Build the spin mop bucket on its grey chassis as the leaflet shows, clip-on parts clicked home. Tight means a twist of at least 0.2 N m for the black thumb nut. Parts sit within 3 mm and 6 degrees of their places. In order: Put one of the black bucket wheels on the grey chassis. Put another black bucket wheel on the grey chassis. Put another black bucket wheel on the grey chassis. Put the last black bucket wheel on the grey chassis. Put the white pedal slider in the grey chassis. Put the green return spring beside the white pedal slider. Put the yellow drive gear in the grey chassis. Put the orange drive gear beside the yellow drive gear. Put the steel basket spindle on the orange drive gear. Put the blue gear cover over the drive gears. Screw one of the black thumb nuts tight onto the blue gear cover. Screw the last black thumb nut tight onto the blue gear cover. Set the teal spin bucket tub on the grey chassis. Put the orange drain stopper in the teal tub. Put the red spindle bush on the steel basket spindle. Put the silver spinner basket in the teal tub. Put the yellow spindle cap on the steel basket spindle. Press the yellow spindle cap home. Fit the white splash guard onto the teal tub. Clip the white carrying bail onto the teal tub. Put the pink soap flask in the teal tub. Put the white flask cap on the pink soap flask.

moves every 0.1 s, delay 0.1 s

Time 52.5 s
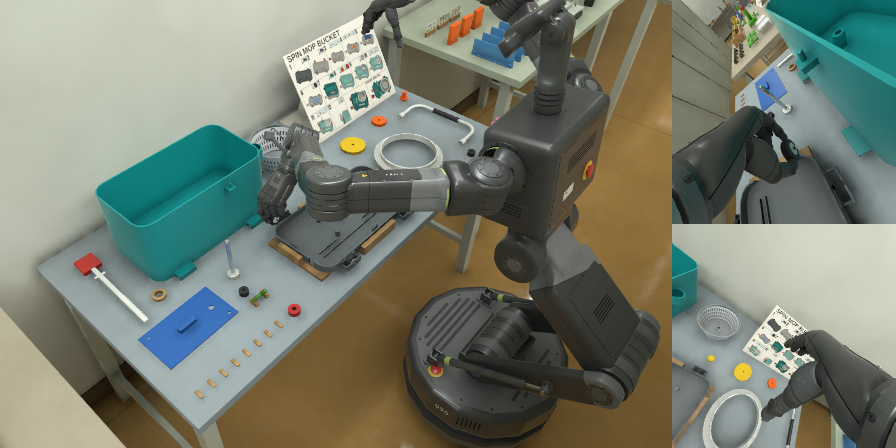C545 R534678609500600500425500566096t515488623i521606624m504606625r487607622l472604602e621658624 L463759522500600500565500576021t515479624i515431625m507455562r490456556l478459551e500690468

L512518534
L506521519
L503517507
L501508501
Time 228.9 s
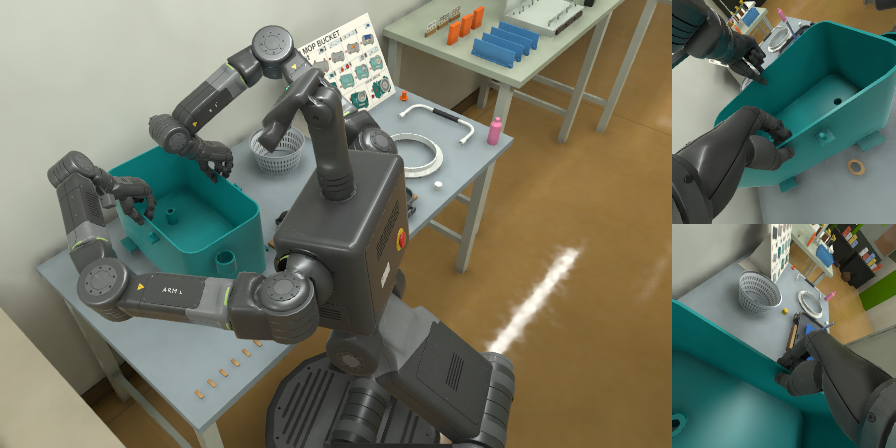C545 R427735529500600500572500570000t514539624i524551626m504552625r490543556l478542551e468659550 L388735491499600500428500430000t517460625i526447625m509447624r490458556l478458551e403700410

hold
hold
R500499500 L501499499
R500501501 L501502500
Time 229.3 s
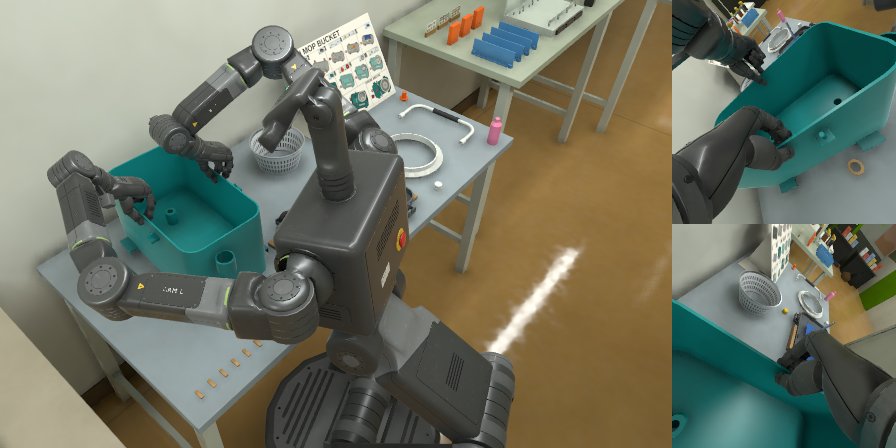C545 R427735529500600500572500570000t514538624i524551626m504552625r490543556l478542551e468659550 L388735491499600500428500430000t517460625i526447625m509447624r490458556l478458551e404700410

R500505500 L501506500t506465481i493519490
R501507500 L501507499
R501505499 L501505499
hold
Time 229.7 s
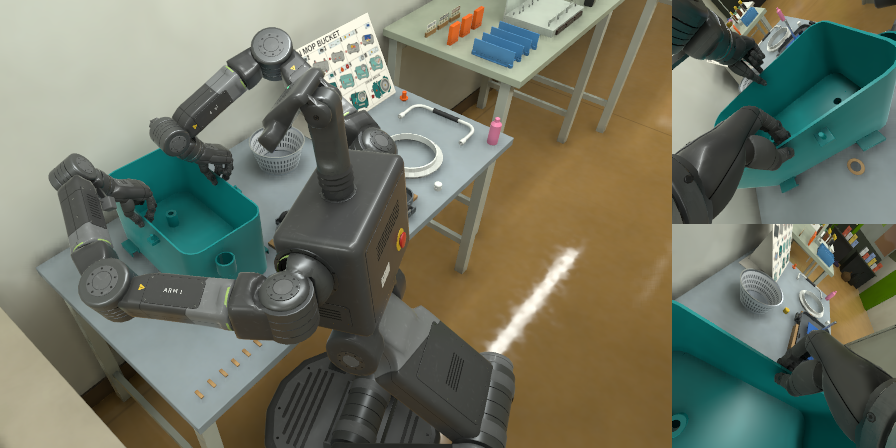C545 R426737530500600500572500570000t514539624i524551626m504552625r490543556l478542551e468660550 L388738491499600500428500430000t517460624i523447625m509447624r490458556l478458551e404701410

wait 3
R501499499t503527487i495483493m501489494 L501498499t505473488i498515494m497511495
Rt501510497i498494498m501496498 Lt501490497i500505498m499503499
Rt500499500i500501500m500501500 Lt500501500i500499500m500499500
Rt500499500 L501499499500499501500
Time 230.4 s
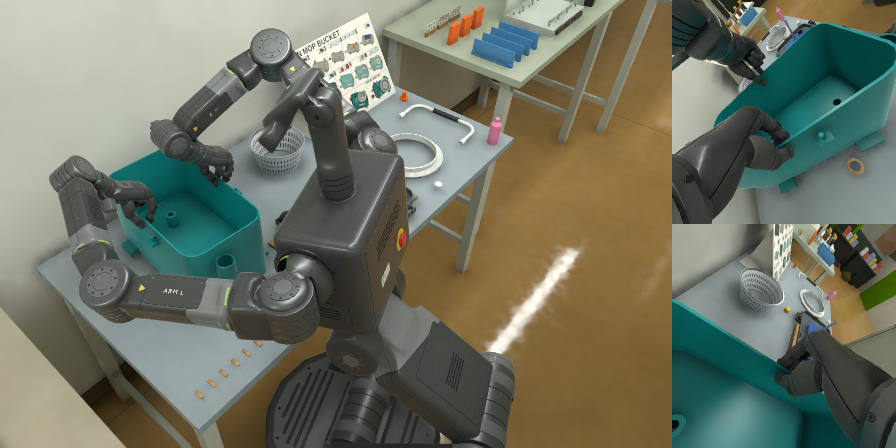C545 R426738530500600500572500570000t514538624i524551626m504552625r490543556l478542551e467661550 L388738491499600500428500431000t516460625i522447625m509447625r490458556l478458551e404702410

Rt500499500i500502500m499502500 Lt500501499i499498499m500498499
Rt500499500i500504501m499503500 Lt500501500i499497500m501498500
Rt500496499i500507499m500506500r500499501l500499501 Lt500505499i500494500m501494500r500501501l500501501
Rt501490499i500516498m501511500r500499502l500500503 Lt499511499i501489501m500490501r500503503l500500503
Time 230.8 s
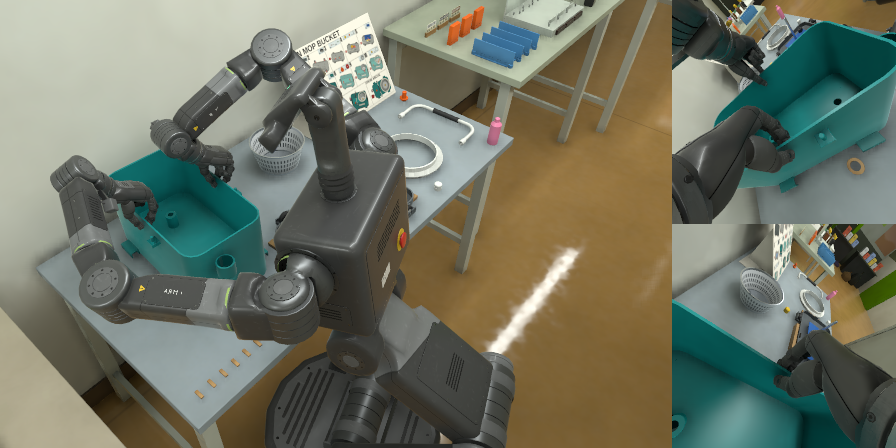C545 R426738530500600500572500570003t514535625i523552626m504554625r490543556l478542551e467661550 L388738491499600500429499430004t516463625i522444625m509444624r490458556l478458551e404702410

Rt501492499i500518499m502509500r500498506l500499504 Lt499509499i501492500r500501506l500501503
Rt500497500i500509500r500499504l501497504 Lt499505500i501495500m498495500r500501505l501502506
R501497500t500499500m501503500r500497504l501498505 L501497499i501498500m498498500
R500489499t500497500i500501500m501505500r500498503l500500503 L501488499t500503500i501496500m498496500r500500502l500500503
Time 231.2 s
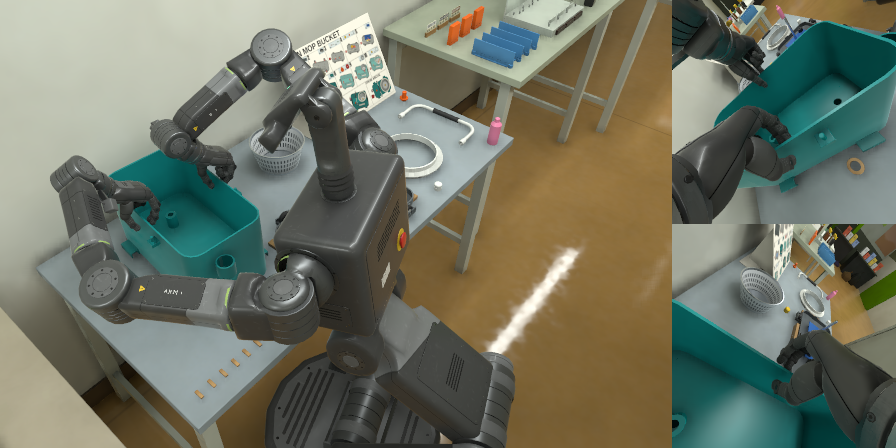C545 R426738530500600500572500570025t515527624i523569625m505564625r490541561l478540555e467661550 L388738491499600500429499430023t515473624i523435625m508435625r490460561l478460555e404702410

R499478500t500497500r500499503l500500503 L500478499t500503500r500500502l500500502e499486502
R495469505 L501473499500497500500r500500502
R489467512r500500502 L502475498500492500500r500500502
R477475523r500501502l501500501 L503481498500486500500r500500502
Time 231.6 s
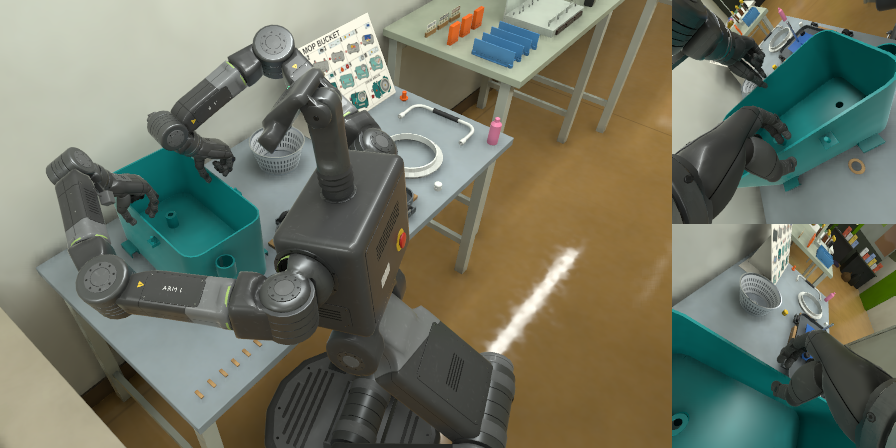C545 R425731530500600500572500570030t515525624i523569625m506569625r490539564l478539559e469658550 L388732491499600500430499429029t515475624i524431625m506431625r490460564l479461559e403698409

R467487532e491504493 L503489496500483500500
R464497535 L504494495501481500500
R467500533 L505496495501480500500
R475504525 L506496495500480500500
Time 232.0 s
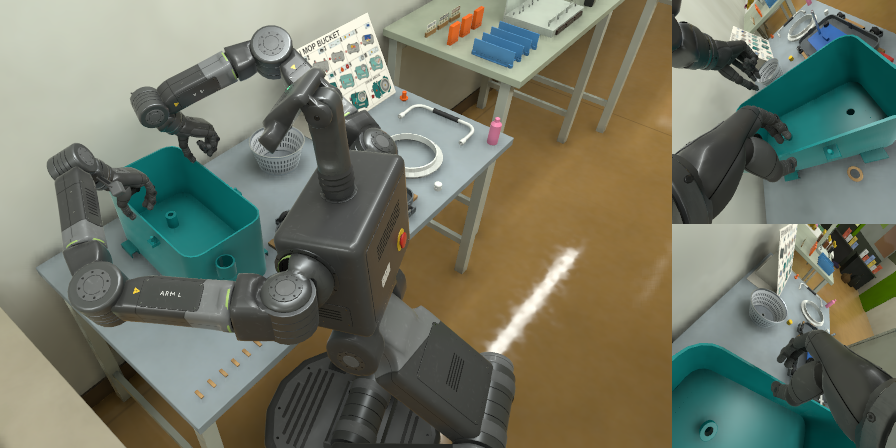C545 R413725542500600499572500570030t515524624i523569625m506569625r490540566l479539560e467659548 L389726490498600500447499415029t515476624i524431625m506431625r490460566l479461559e402696402

R484506516501499501500 L506496495500481500500
R493505507 L506496494500481500500e500494480
L506497494501480500500e500493481
R501499500 L505497494501480500500
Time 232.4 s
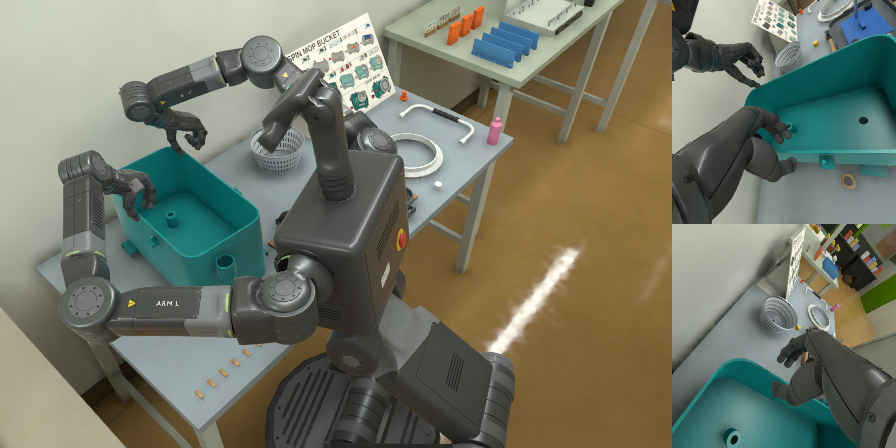C545 R406727549500600499571500570030t515524624i523569625m506569625r490540566l479539560e463663546 L391726488498600500472499404029t515476624i524431625m506431625r490460566l479461559e402695394

L505498495500480500500
L505498495500481499500
L505498496500481500500
L505498495500480500500
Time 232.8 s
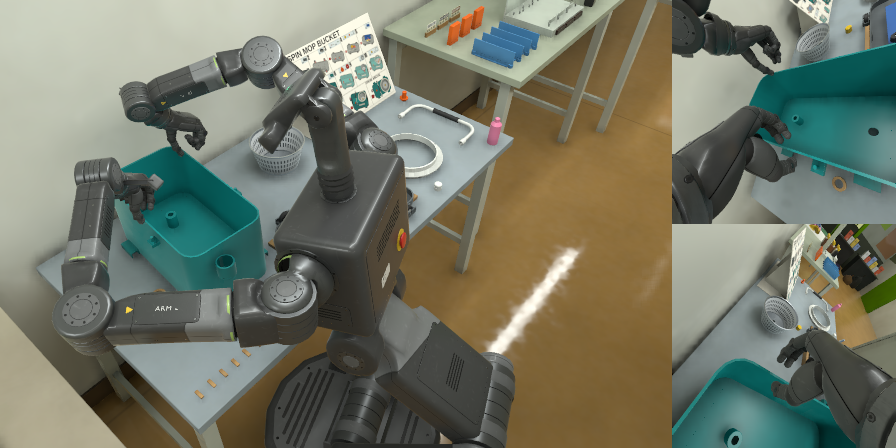C545 R406727549500600500571500570030t515524624i523569625m506569625r490540566l479539560e463663546 L392725486499600500500500400029t515476624i524431625m506431625r490460566l479461559e402692387

L505498495500480500500
L505498495501480500500e501491494
L505498496500481500500e501490496
L505498496500480500500
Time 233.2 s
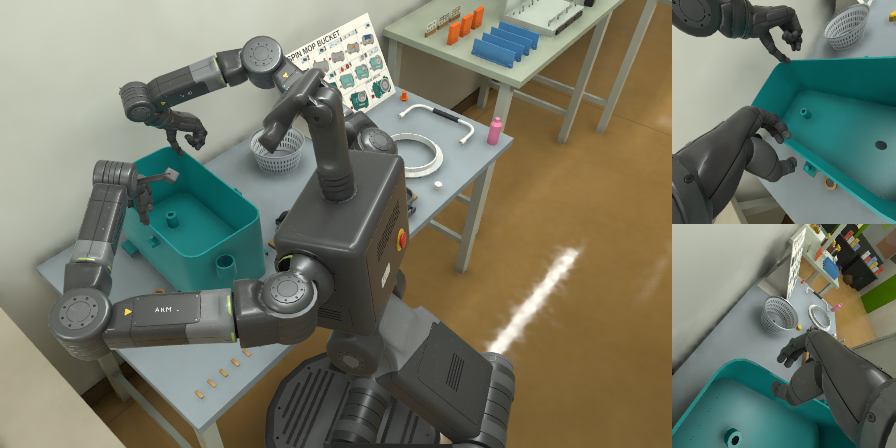C545 R406727549500600500571500570030t515524624i523569625m506569625r490540566l479539560e463663546 L394725485498600500527500404029t515476624i524431625m506431625r490460566l479461559e403689384

L506499496500480500500
L506500495500480500500
L505499495500481500500
L504498496500481500500
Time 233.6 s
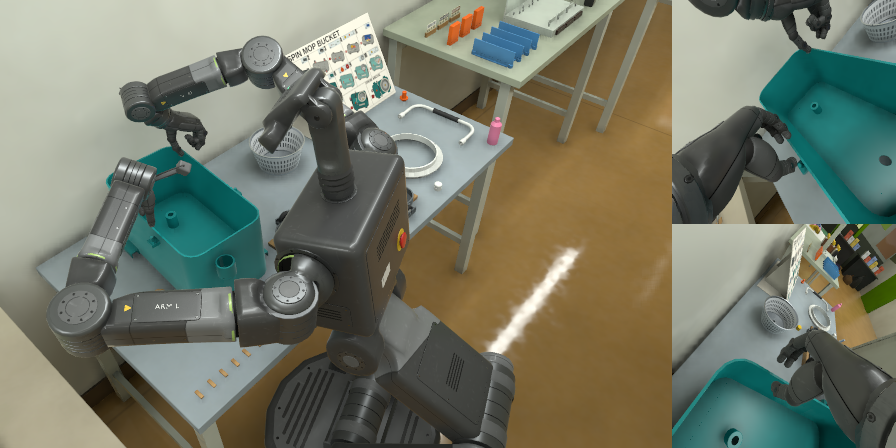C545 R406727549500600500571500570030t515524624i523569625m506569625r490540566l479539560e463663546 L396725483499600500553500415029t515476624i524431625m506431625r490460566l479461559e403686384

L505498496500480500500
L505499495500480500500
L505499495500480500500e500492510
L505499495500481500500e500492510
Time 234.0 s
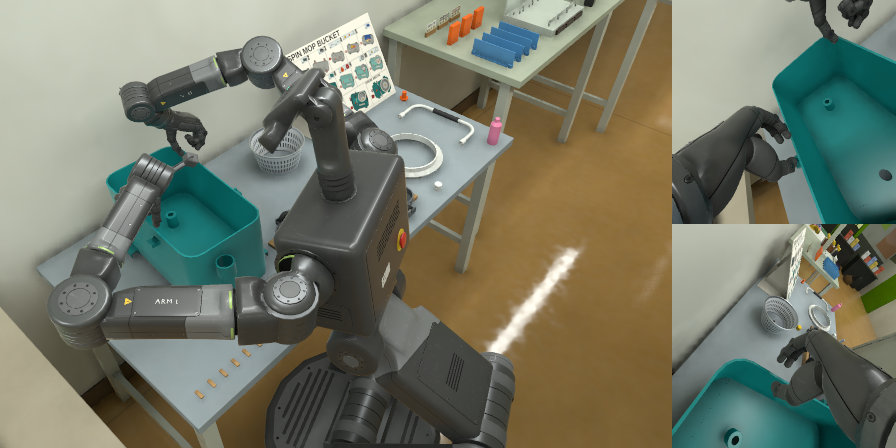C545 R406727549500600500571500570030t515524624i523569625m506569625r490540566l479539560e463663546 L397725481499600500574501433029t515476624i524431625m506431625r490460566l479461559e403684386

L505499496500481500500e500493513
L505499496500480500500e500495514
L505499496500480500500e500495515
L506499495500481500500e501495516
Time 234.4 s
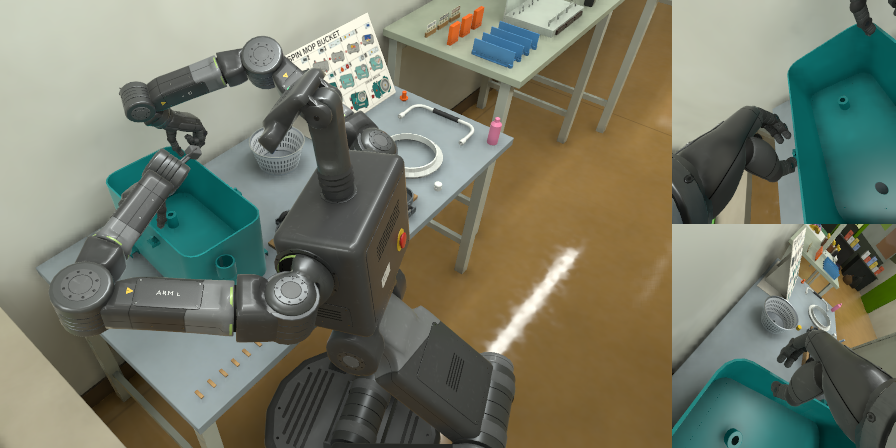C545 R406727549500600500571500570030t515524624i523569625m506569625r490540566l479539560e463663546 L399725480499600500589501455029t515476624i524431625m506431625r490460566l479461559e403682391

L506500495500481500500
L505498495500481500500
L505499495500480500500e502491515
L505499495500480500500e504483515
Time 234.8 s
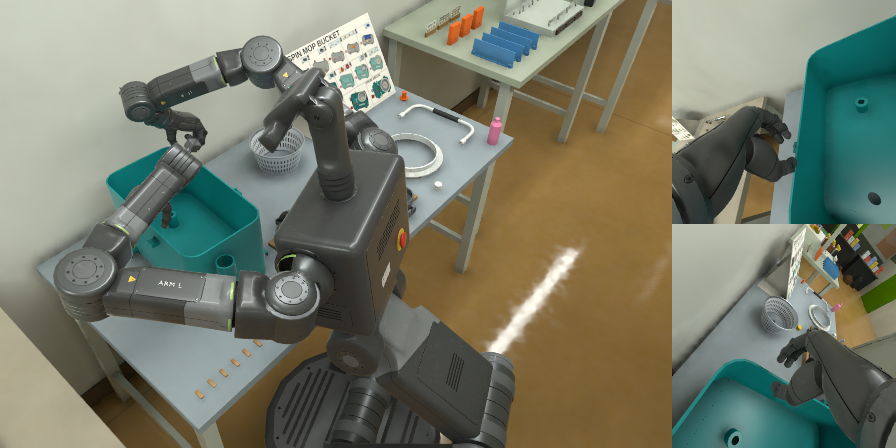C545 R406727549500600500571500570030t515524624i523569625m506569625r490540566l479539560e463663546 L401725478499600500598501481029t515476624i524431625m506431625r490460566l479461559e403680397

L505499495500480500500e506478515
L505499495500481499500e507478514
L505498495500481500500e507481514
L505499495500481500500e507482514
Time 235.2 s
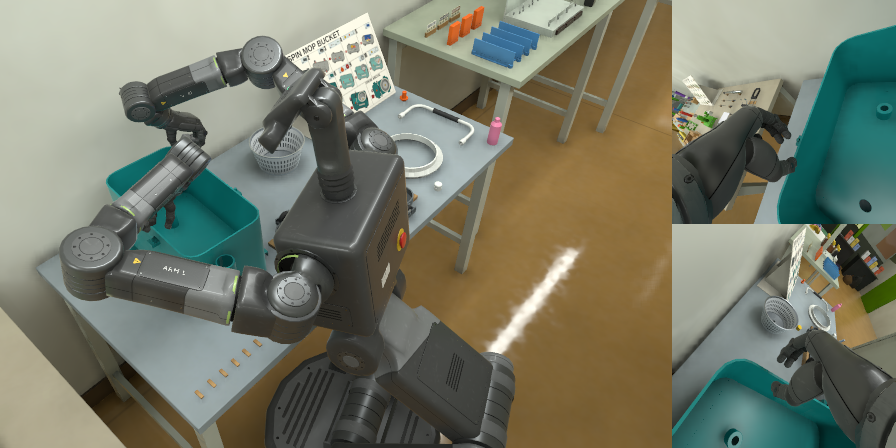C545 R406727549500600500571500570030t515524624i523569625m506569625r490540566l479539560e463663546 L403725476499600500600501509029t515476624i524431625m506431625r490460566l479461559e405672403

L505499495500480500500e509481514
L506499494500480499500e509483515
L506497494500480500500e510481513
L506499493500481500500e509484511
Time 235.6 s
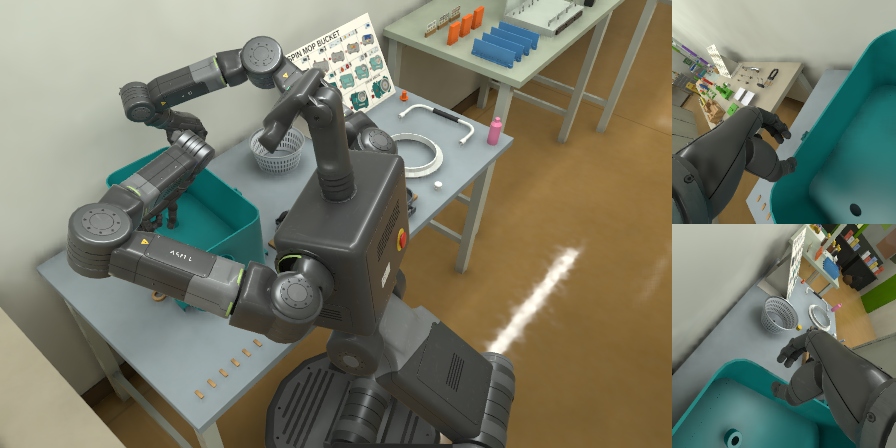C545 R406727550500600500571500570030t515524624i523569625m506569625r490540566l479539560e463663546 L404725474500600500593500536029t515476624i524431625m506431625r490460566l479461559e408664408

L506500494500481500500e510484512
L505499494500482500500e510485511
L505499495500484500500e510486511
L505503495500487500500e507491508
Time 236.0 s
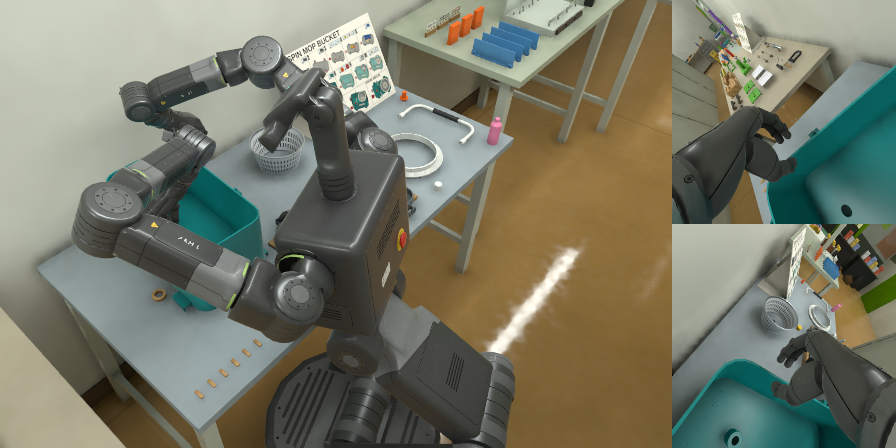C545 R406727549500600500571500570030t515524624i523569625m506569625r490540566l479539560e463663546 L407725472499600500580500560029t515476624i524431625m506431625r490460566l479461559e412658413

L504505496500491500500e505494506
L502505497e502498503
hold
hold
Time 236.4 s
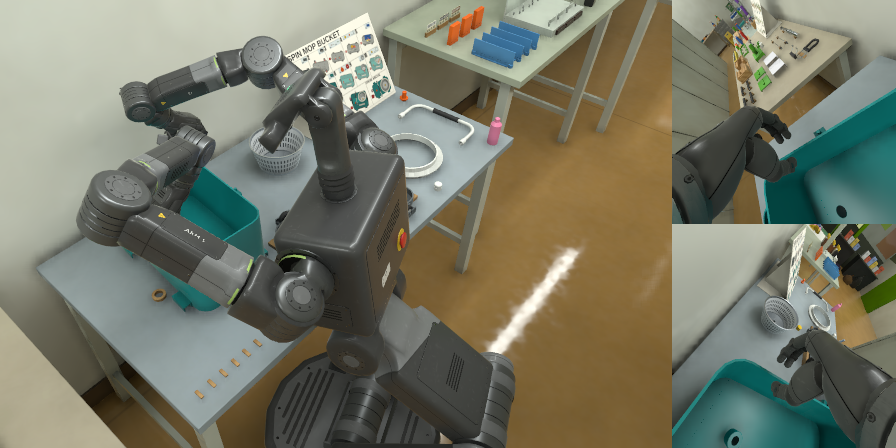C545 R406727549500600500571500570030t515524624i523569625m506569625r490540566l479539560e462663546 L408727471499600500571501570029t515476624i524431625m506431625r490460566l479461559e415655415

hold
L501499499
hold
R501503499 L501504499
R501511498 L501512498500499499500
R501517498 L501517498
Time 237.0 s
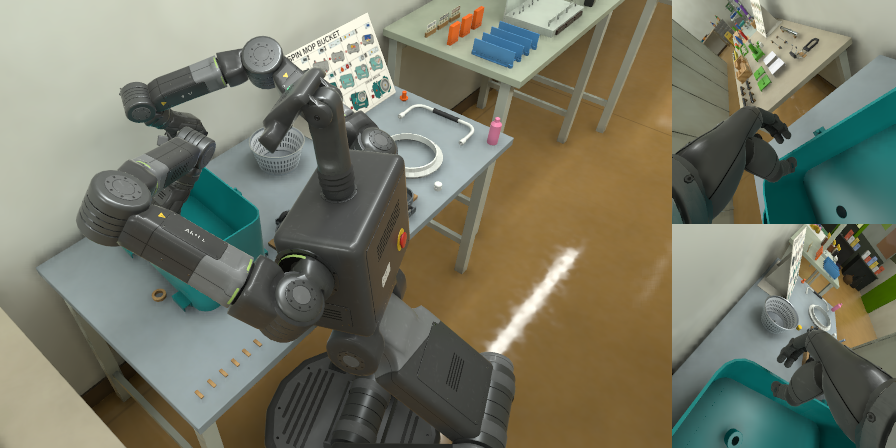C545 R406728549500600500571500570030t515524624i523569625m506569625r490540566l479539560e462663546 L408728471500600500572500570029t515476624i524431625m506431625r490460566l479461559e415655415

R501516499 L500516499500500500500
R501513499 L501514499
R501512499 L501512499
R501511499 L501511499
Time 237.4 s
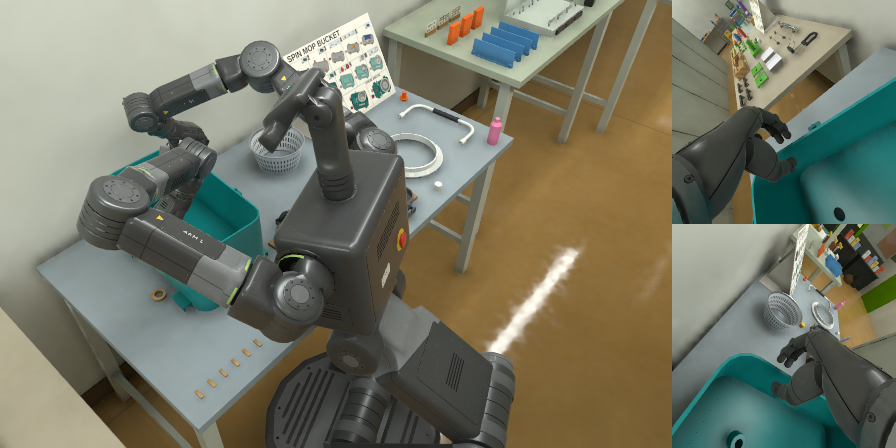C545 R406735549500600500571500570030t515524624i523569625m506569625r490540566l479539560e462666547 L408735470500600500571500570029t515476624i524431625m506431625r490460566l479461559e413659417

R501509499 L501509499
R501505499 L501505499
hold
hold
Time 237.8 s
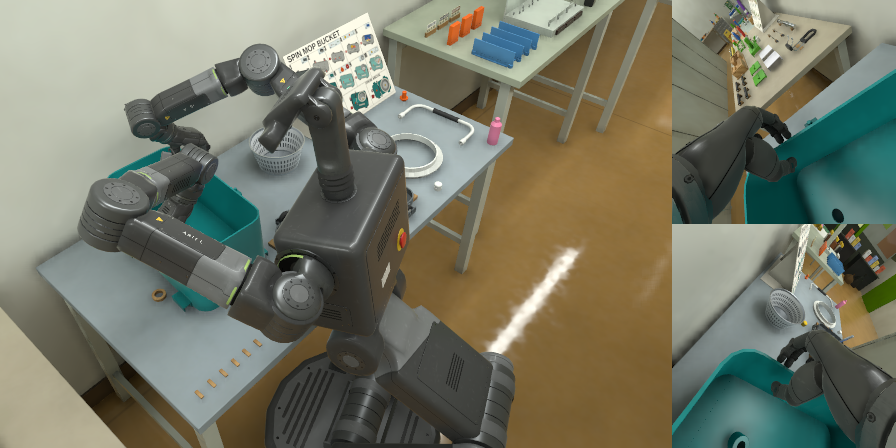C545 R406738549500600500571500570030t515524624i523569625m506569625r490540566l479539560e461668547 L408738470500600500571500570029t515476624i524431625m506431625r490460566l479461559e412661418

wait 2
Rt500502500i500498500m500498500 L500499499t500498500i500501500m500502500
Rt500504500i500495500m500496500 Lt500496500i500503500m500505500
Rt500504500m500496500 Lt500496500
Rt500504500i500495500m500496500 Lt500496500i500504500m500505500
Rt500503500i500495500m500496500 Lt500497500i500504500m500505500
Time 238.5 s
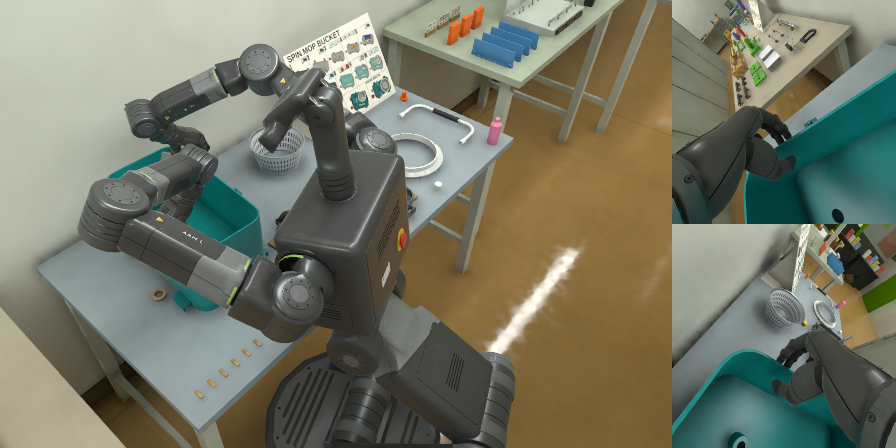C545 R406738549500600500571500570023t515527624i523565625m506566625r490540566l479539560e461668547 L408738470500600500571500570023t515472624i524434625m506435625r490460566l479461559e412661418

Rt500503500i500495500m500496500 Lt500497500m500505500
Rt500503500i500495500m500495500 Lt500497500i500504500m500505500
Rt500504500i500495500m500495500 Lt500497500i500504500m500505500
Rt500504500i500495500m500495500 Lt500496500i500504500m500505500
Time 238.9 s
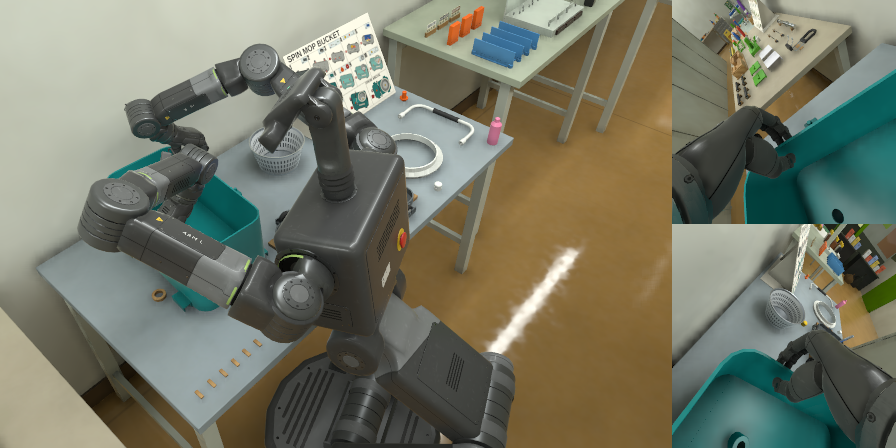C545 R406738549500600500571500570014t515531624i523560625m506561625r490540566l479539560e461668547 L408738470500600500571500570014t515469624i524438625m506441625r490460566l479461559e412661418

Rt500504500i500495500m500495500 Lt500496500i500504500m500505500
Rt500504500i500494500m500495500 Lt500496500i500504500m500505500
Rt500504500i500497500m500495500 Lt500496500i500504500m500501500
Rt500504500i500500499m500500499 Lt500496500i500504500
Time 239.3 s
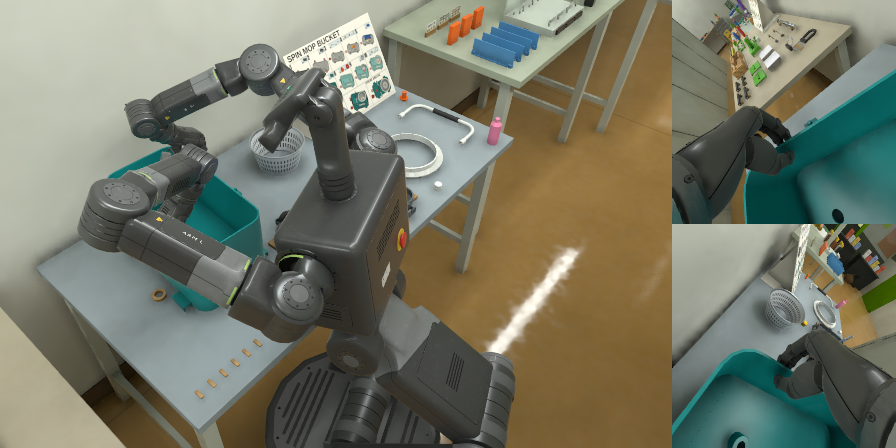C545 R406738549500600500571500570004t515536624i524555626m506555625r490540566l479539560e461668547 L408738470500600500571500570005t515464624i524443625m507446626r490460566l479461559e412661418

Rt500504500m500501499 Lt500496500i500504500
Rt501511496i498491497m499493497r500500499l500500499 Lt500499500i500501500m500502499
Rt503522490i496484495m499486494r500500497l500500497 Lt501488495i498505497m499508496r500500499l500500499
Rt504531483i495479491m499481490 Lt503475489i497511495m499514493r500500497l500500497
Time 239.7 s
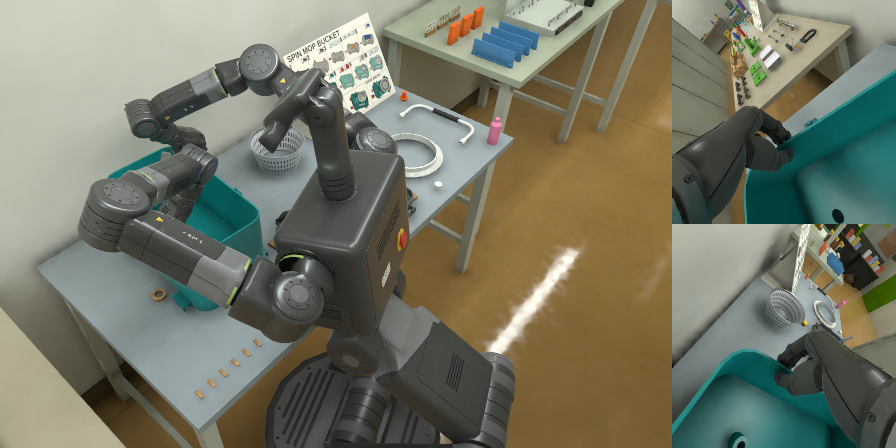C545 R406738549500600500571500570001t515539624i524555626m506555625r490540566l479539560e461668547 L408738470500600500571500570002t515462625i524446626m507445626r490460566l479461559e412661418

Rr500500497l501500497 Lt504467482i496516492m498517490l501500497
R500497498t504532483i496481491r500500497l501501497 L501497499t504469484r500500497
R501488498m500484491 L501489499t504469484m496517491r500500497l501499498
R502479498500501500500r500500497l500500498 L499479498500501500500i497516493m497517490l500500498
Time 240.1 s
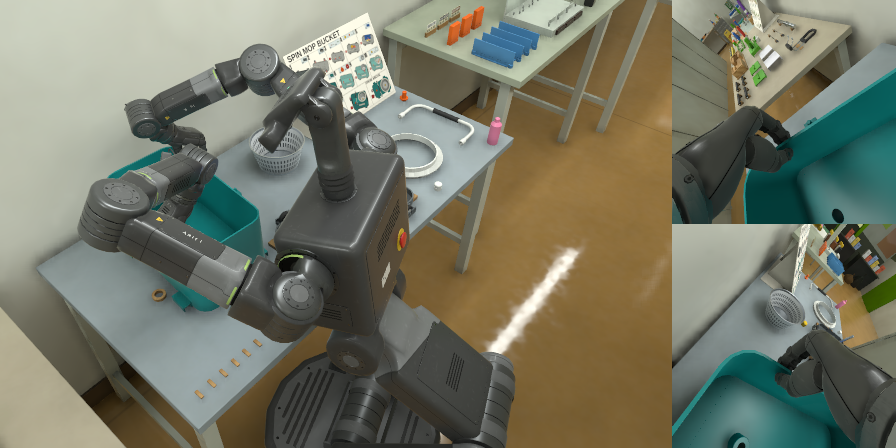C545 R406738549500600500571500570000t515539624i523552626m505552625r490540562l479540556e461668547 L408738470500600499571500570000t515460623i523447625m508447625r490460563l479461556e412661418

R509472495500505500500r500500497l500500498 L494473495500505500500r500500497l500500498
R516472489500510500500 L488473490500510500500r500500497l500500498e502485479
R522476483500514500500r500501498l500501498e509486502 L483476487500514500500e500487472
R525480479500517500500e509487502 L480480485501516500500r500499498l500499498e498491467
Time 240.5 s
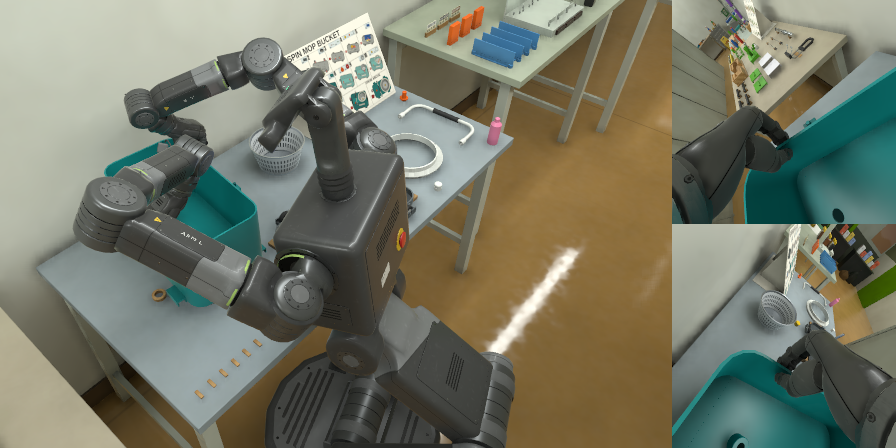C545 R409730548500600500576500565000t515539624i523552626m505552625r490540558l479540553e463664548 L405730469500600499576500565000t514460624i520447625m506447625r490460559l479460554e413656413

R526483477500517500500e509489503 L479484486501517500500e497496468
R525484476500517500500r499501499l500501499e509491504 L479484487500517500500e499496470
R525486475499517500500e509491503 L480485489500517500500r499499499l500499499e499498471
R525486474499518500500 L481486491500517500500e500499472
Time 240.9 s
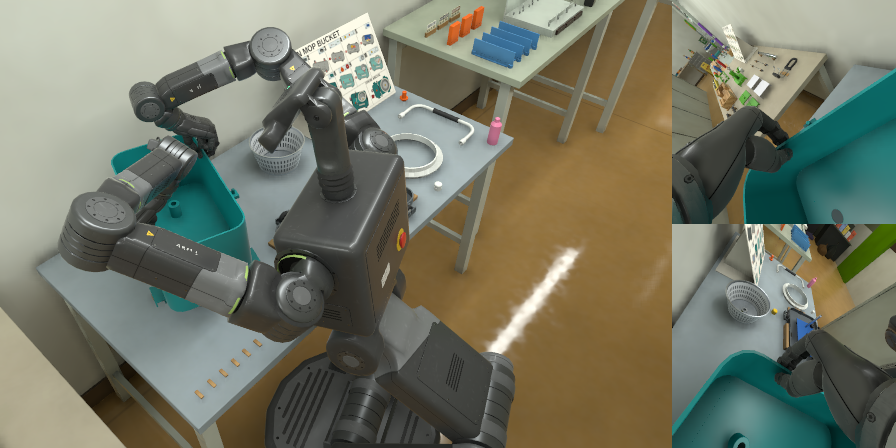C545 R419723539500600500589500546000t515539624i523552626m505552625r490541557l478541552e468659549 L397723463500600499589500546000t514460624i520447625m506447625r490459558l479459552e413653400

R524486473500518500500r500502499 L482487493500517501500
R523486472500517500500 L482486494500517501500r500499499
R523487471499517500500 L483486496501517500500
R522487470499517500500 L483487497501517500500
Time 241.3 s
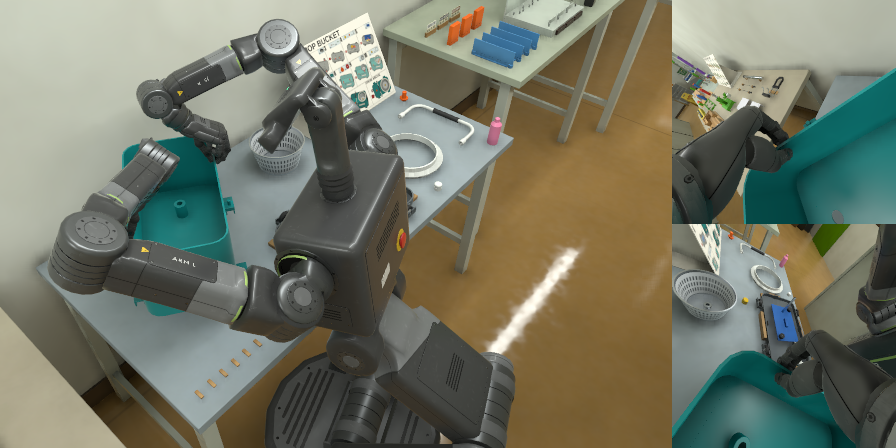C545 R428719529500600501597500523000t515539624i523552626m505552625r490543556l478542551e472655551 L389719460500600499597500523000t514460624i520447625m506447625r490459557l478458551e413653389

R521487469499517500500 L484488498500517500500
R519487469500517500500e507488497 L485488499500517500500
R519488468500517500500e506487495 L487487501500517500500
R518488467499517500500e507487495 L488487502500517500500
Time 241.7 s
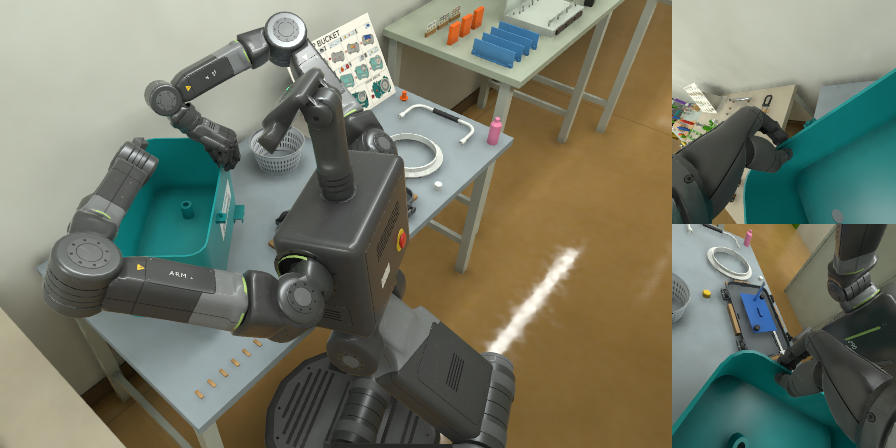C545 R437714517500600500600500499000t515539624i523552626m505552625r490543556l478542551e475650551 L382714460500600499600500499000t514460624i520447625m506447625r490458556l478458551e413656380

R518487464499518500500 L488487503500517500500
R516486463499519500500 L489486504500518500500
R515486462500518500500 L490486505501518501500e500504492
R514487462500518500500 L492486505501517501500e500503494
